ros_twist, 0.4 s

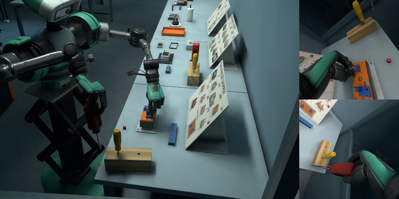R 438 -297 294, 0 -31 -95, 100 1 0, 37, tips 13 18 124, 22 70 125, 7 71 126, -10 43 56, -21 37 54. L 520 31 103, 0 -1 -100, -59 81 -1, 0, tips 15 -39 124, 24 -56 126, 7 -51 126, -10 -41 61, -20 -39 55. Base. Camera 975 -943 883, -36 75 -55, 90 43 0

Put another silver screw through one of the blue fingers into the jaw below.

right_twist: {linear: {x: 0.000, y: 0.000, z: 0.000}, angular: {x: 0.00, y: 0.00, z: 0.00}}
right_gripper: {position: 0.022}
right_thumb: {thumb_x: 0.000, thumb_y: 0.000, thumb_z: 0.000}
right_index: {index_x: 0.000, index_y: 0.000, index_z: 0.000}
right_middle: {middle_x: 0.000, middle_y: 0.000, middle_z: 0.000}
right_ring: {ring_x: 0.000, ring_y: 0.000, ring_z: 0.000}
right_little: {little_x: 0.000, little_y: 0.000, little_z: 0.000}
left_twist: {linear: {x: 0.002, y: -0.001, z: -0.008}, angular: {x: 0.00, y: 0.00, z: 0.00}}
left_gripper: {position: 0.000}
left_thumb: {thumb_x: 0.000, thumb_y: 0.000, thumb_z: 0.000}
left_index: {index_x: 0.000, index_y: 0.000, index_z: 0.000}
left_middle: {middle_x: 0.000, middle_y: 0.000, middle_z: 0.000}
left_ring: {ring_x: 0.000, ring_y: 0.000, ring_z: 0.000}
left_little: {little_x: 0.000, little_y: 0.000, little_z: 0.000}
cmd_vel: {linear: {x: 0.000, y: 0.000}, angular: {z: 0.000}}
